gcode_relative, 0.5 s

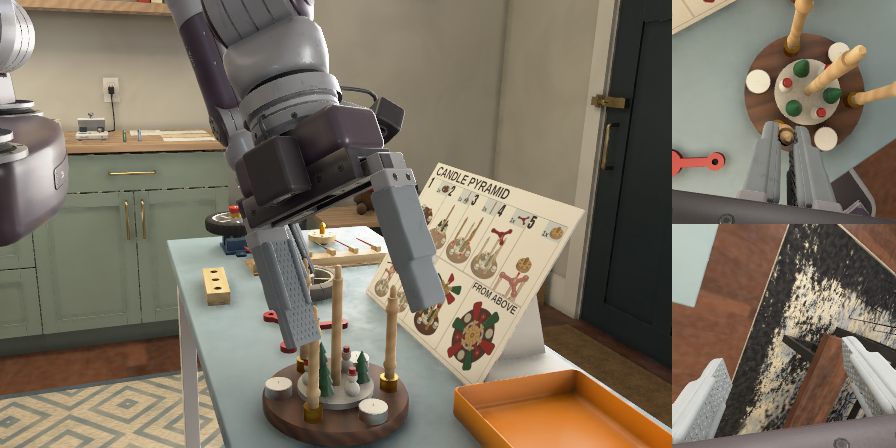R 323 -439 304, 15 -47 -87, 48 -73 48, 94. L 440 0 175, 30 -30 -90, -71 -71 0, 12. Base. Camera 163 -777 459, 38 89 -26, 92 -39 2

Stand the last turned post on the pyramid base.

T1 G91 G1 X0.0 Y0.0 Z0.0 A0.0 B0.0 C0.0 S94.0
T2 G91 G1 X0.2 Y-0.2 Z-18.2 A0.0 B0.0 C0.0 S0.2
